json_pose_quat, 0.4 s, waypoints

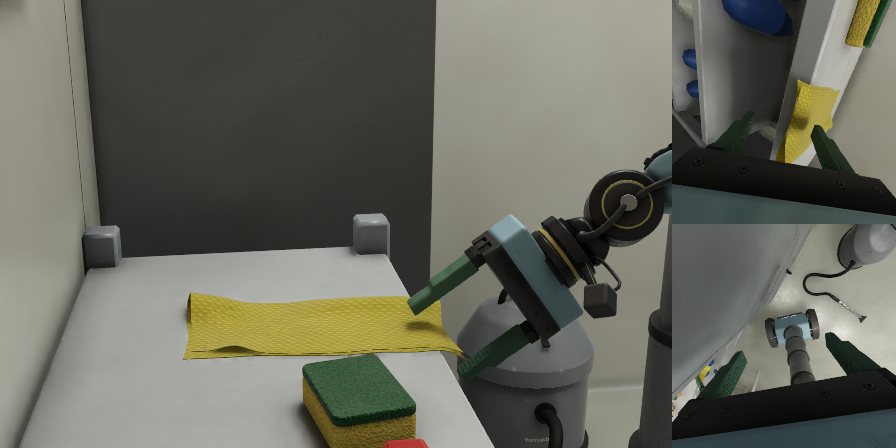R 357 12 1293, 0 0 -100, 0 -100 0, 110. L 118 484 949, 58 57 -58, 42 40 81, 79. Camera -294 1190 1314, 59 -76 -29, -79 -61 -1
{"right": {"position": [0.357, 0.012, 1.293], "rotation": [0.000, 1.000, 0.000, 0.000], "gripper": 0.110}, "left": {"position": [0.118, 0.484, 0.949], "rotation": [0.176, 0.345, 0.819, 0.423], "gripper": 0.079}}

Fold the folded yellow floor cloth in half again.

{"left": {"position": [0.118, 0.484, 0.936], "rotation": [0.175, 0.345, 0.819, 0.423]}}
